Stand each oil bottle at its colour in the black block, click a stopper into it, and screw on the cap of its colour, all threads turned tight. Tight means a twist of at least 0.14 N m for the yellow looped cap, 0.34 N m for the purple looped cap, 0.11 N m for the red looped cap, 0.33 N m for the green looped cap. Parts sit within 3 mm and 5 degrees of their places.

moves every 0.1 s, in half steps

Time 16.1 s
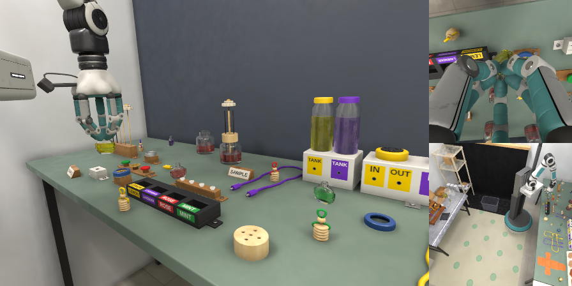C512 R434522396500600500525500597011t500487646i512496645m508511646r493511646l487496646e416372348

R539518494500536500500
R559528493500554500500
R571538490500566500500
R573548489500568500500
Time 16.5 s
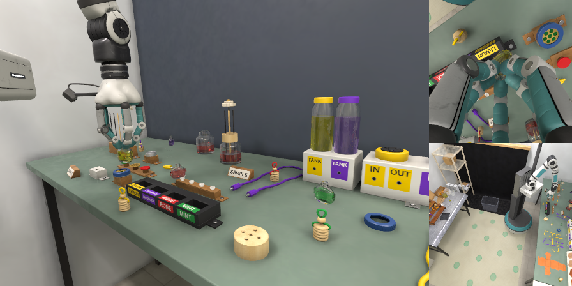C512 R446528395499600500557500582011t500487646i512496645m508511646r493511646l487496646e424375353

R564552491499560498500t500507496i493502497m493491494r505492495l507503497
R541550493501538497500t500508495i492502496m492490493r506491494l508503496
R520544495501518497500t500509495l509504495
R505526496i492502495r507491494
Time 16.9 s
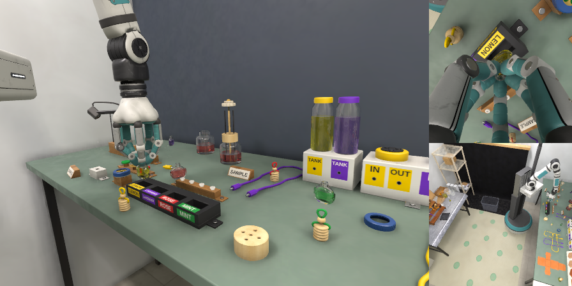C512 R456539394500600500580500560010t500487646i512496646m508511646r492510646l487496646e433382360

R499508498500502500500t500507496i493502497m493492494r506493495l507504496
Rt500506497i495501498m494493495r505494496l505503497
R499500498
hold
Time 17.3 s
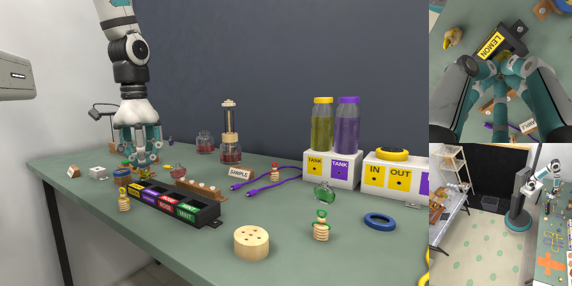C512 R456539394500600500580500560010t500487646i512496646m508511646r492510646l487496646e434383361

Ri495501497
R496500497
R495500498
hold
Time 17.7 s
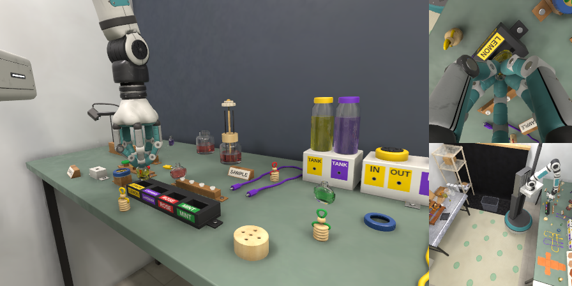C512 R456539394500600500580500560010t500487646i512496646m508511646r492510646l487496646e434383361

hold
hold
R501512497
R503524496
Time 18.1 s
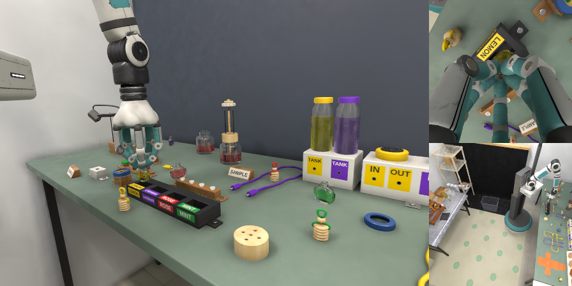C512 R456541394500600500580500560010t500487646i512496646m508511646r492510646l487496646e434383362

R501530497
R499528498
R498526496
R498522496
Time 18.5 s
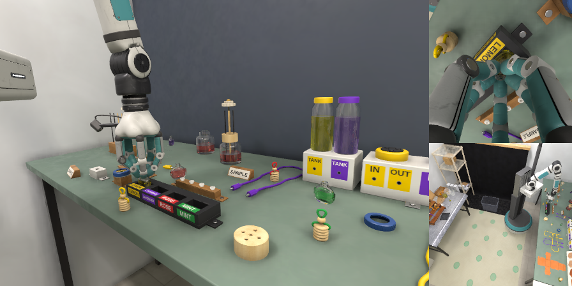C512 R456546394500600500580500560010t500487646i512496646m508511646r492510646l487496646e437388366

R499514498
R499504498
hold
hold
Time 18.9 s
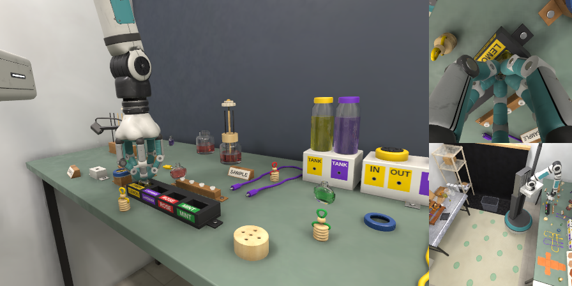C512 R456547394500600500580500560010t500487646i512496646m508511646r492510646l487496646e438389367

Rt500505497i496501498m496495496r503496497l504502498
Rt500502499i499500499m499498499r501498499l501501499
Rt500499500i501500500m500501500r500501500l499500500
hold
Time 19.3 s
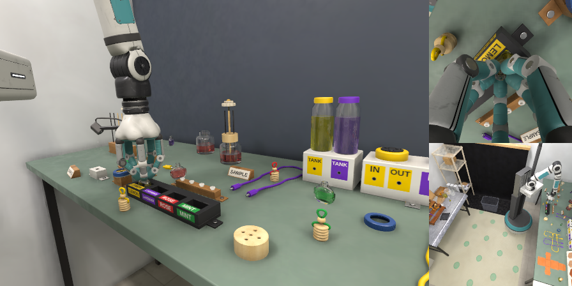C512 R456547394500600500580500560013t500486646i514496646m508512646r492511646l486495646e438389367

Rt500499500i501500500m500501500r500501500l499500500
Rt500499500i501499500m501501500r499501500l499500500
Rt500497500i503499500m502502500r498502500l497499500
Rt500496500i504499500m502503500r497503500l496499500
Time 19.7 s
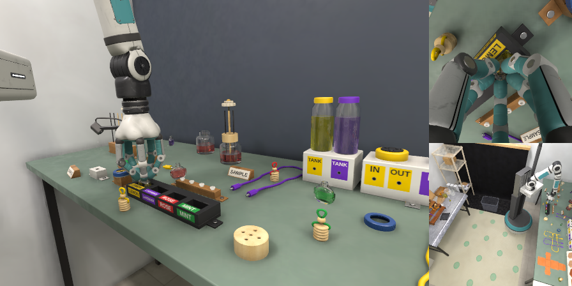C512 R456547394500600500580500560017t500484646i515495646m510513646r491513646l484495646e438389367

Ri503499500m502503500
Rt500498500i502499500r498502500
Rt500499500i502499500
Rt500499500m501501500r500501500
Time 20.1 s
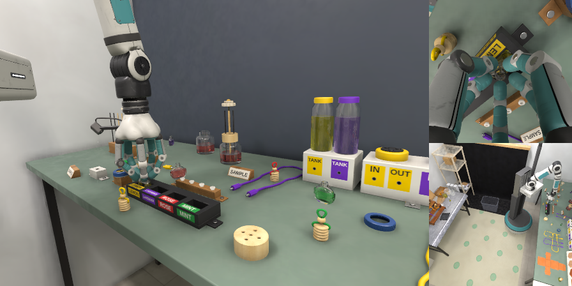C512 R456547394500600500580500560023t500481646i518494646m511516646r488515646l482494646e438389367

Rl499500500
hold
hold
R499482498t500496500i504499500m502503500r497504500l496499500
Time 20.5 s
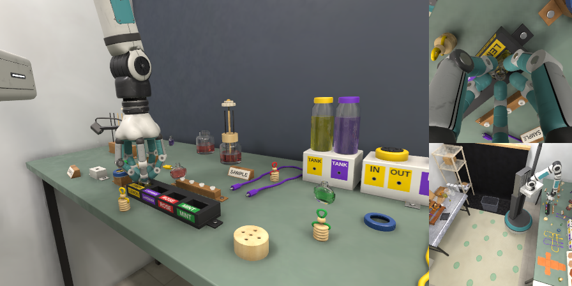C512 R456547394500600500580500560024t500480646i519494646m512516646r489516646l481494646e438389367

R502464504502498499500t500492500i507498500m504506500r495506500l493498500
R515456526502492499500t500490500i510497500m506508500r494509500l490497500
R530458548500484500500t500489500i511497500m507509500r493509500l489496500
R542466566500478500500t500489500i511496500m507510500r493510500l489496500
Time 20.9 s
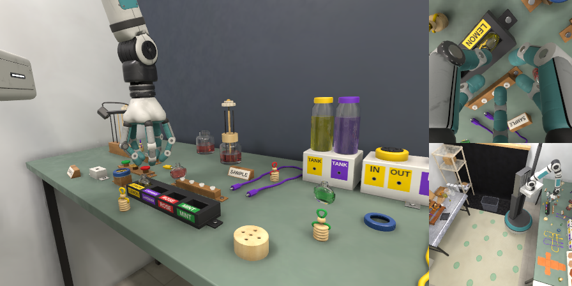C512 R461538401500600501575500566047t500468646i530491646m518525646r482525646l470491646e435384363

R549474576500474500500i508497500
R549482576500474500500i505498501
R546486571500476500500
R534488555500482500500
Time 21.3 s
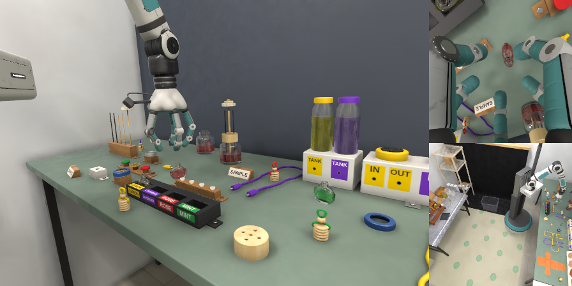C512 R471534418499600500561500579060t500462646i536488647m522531646r478530646l465488646e437388367

R522492536502488499500l499500500
R510498515502494499500
hold
hold
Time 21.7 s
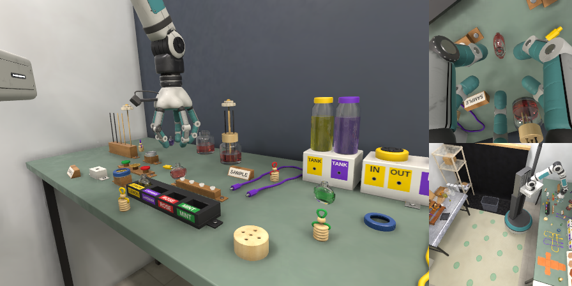C512 R473533421500600500558500581060t500462646i536488647m522531646r478531646l464488646e438390368

hold
R499500498
R499502498t500501500i498501500m500499500l501500500
R498518496t500505500i495502500m498496500r502497500l504501500
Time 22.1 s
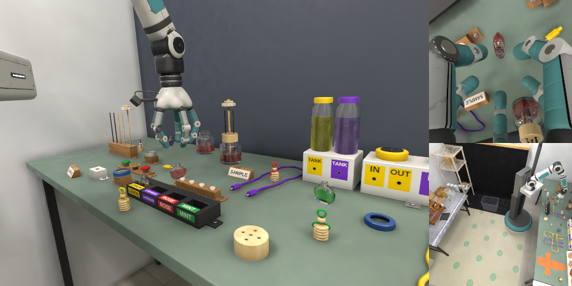C512 R473533421500600500558500581059t500463646i535488647m522530646r478531646l464488646e438390368

R497538495t500508500i492503500m495493500r504494500l508502500
R498550496t500510500i490503500m494492500r506491500l510503500
R498552496t500510500i490503500m493491500r506491500l511504500
R498544496t500505500i495502500m497496500r504495500l504502500
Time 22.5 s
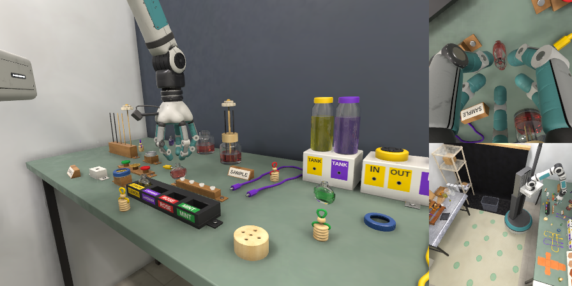C512 R473544421499600500558500581037t500475647i525492647m516521647r484522646l475492647e441396373

R498532496t500504500i496501500m497496500r503497500l505502500
R499524498t500502499i496501498m498498499r501498499l503501499
R499522498t500505498i492503496m495494497r504494497l508502497
Rt500501500i499500500m499499500r501498500l501500500
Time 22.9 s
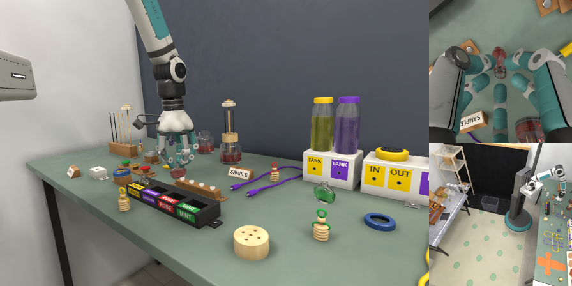C512 R473549421500600500558500581027t500479645i519494645m512517645r487518645l480494645e443400375

R498504496t500502499i497501499m498497499r502498499l503501499
Rt500498501i503499502m502502502r498503502l498499502
Rr499501501
Rt500499501i501500501m501501501l499500501
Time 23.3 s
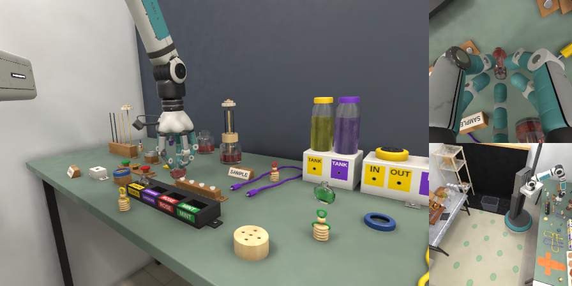C512 R473549421500600500558500581030t500477646i521493646m513518647r486519646l479493647e443400375

Rt500504501i497501501m498497500r502497501l504501500
R497502499t500507500i493502500m495494500r504494500l507502500
Rt500510500i493502500m494492500r506492500l505502500
R499500498t500505500m497496500r504496500l505502500
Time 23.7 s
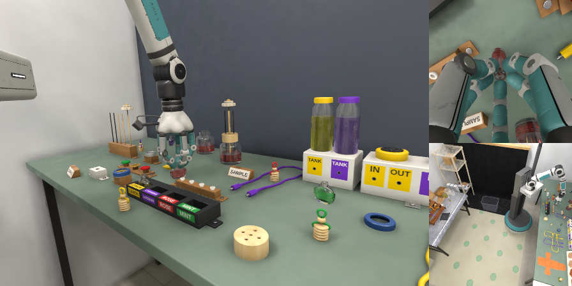C512 R473549421500600500558500581015t500485647i515495647m509512647r490513647l484495647e443400376

Rt500504500i495502500m497496500r503496500l505502500
R499500498t500502499i497501498m498497498r502497498l504501498
Rt500505497i493502496m495493495r505494495l507502495
Rt500507496i491503494m493490493r506491494l509503494
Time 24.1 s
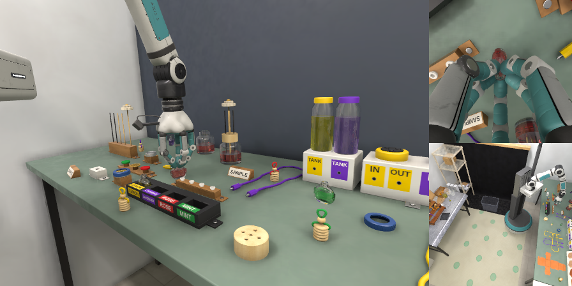C512 R473549421500600500558500581011t500487646i512496646m508511646r492511646l487495646e443400376

Rt500507496r505492495
Rt500507496
Rr505493495
Rl509504495
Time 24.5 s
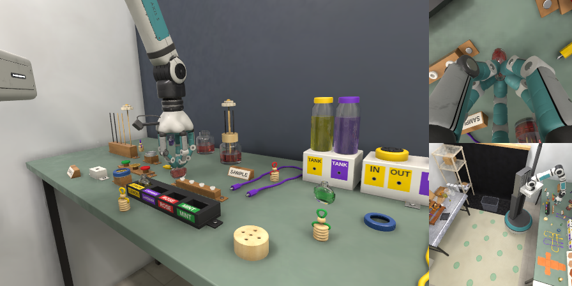C512 R473549421500600500558500581011t500487646i511496645m508510646r492511646l487496646e443400376

Rt500507496m493491494r506492495
Rm493491493
R499496498
R500478496
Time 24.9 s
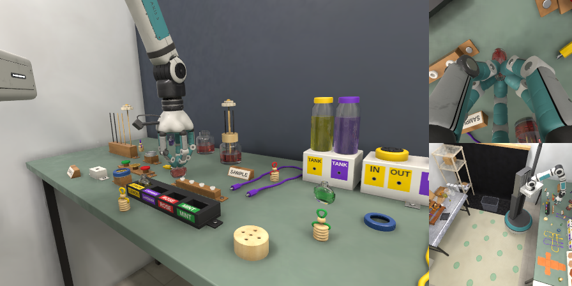C512 R473548421500600500558500581011t500487646i511496645m508510646r492511646l487496646e443400375

R500456491500504500500
R502438477500516500500
R504430458500528500500
R507440432500546500500
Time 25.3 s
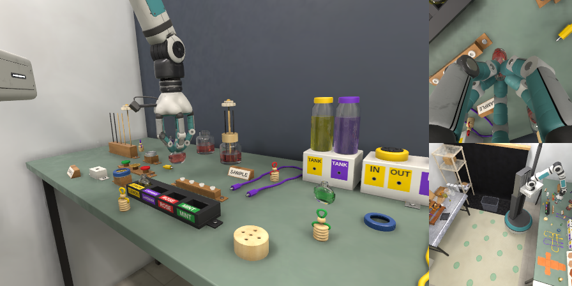C512 R474535415500600501570499571011t500487646i511496645m508510646r492511646l487496646e440390368

R510458411500562500500
R511478401500570500500
R512492398498572501500
R511502396498572501500
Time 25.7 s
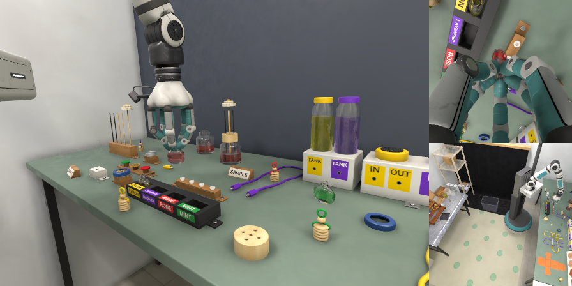C512 R477530393500600501596500526011t500487646i511496645m508510646r492511646l487496646e439382355

R511508399499570498500
R510518408499564498500t500508495r505492494
R508528420498554501500
R506536448498536501500
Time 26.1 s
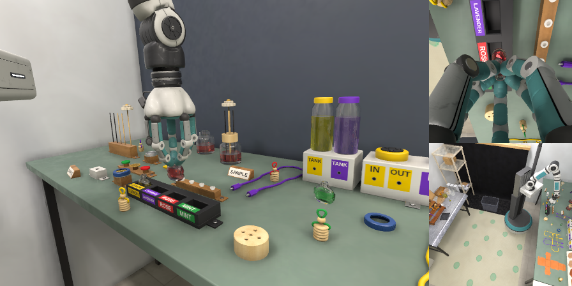C512 R479535375500600500598500482011t500487646i511496645m508510646r492511645l487496646e443380348

R501538475499518498500
R497524490
R497508495500500500500
hold
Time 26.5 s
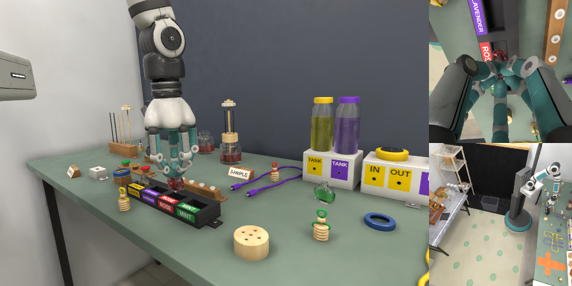C512 R479539373500600500597500478011t500487646i511496645m508510646r492511645l487496646e447383349

hold
hold
hold
hold
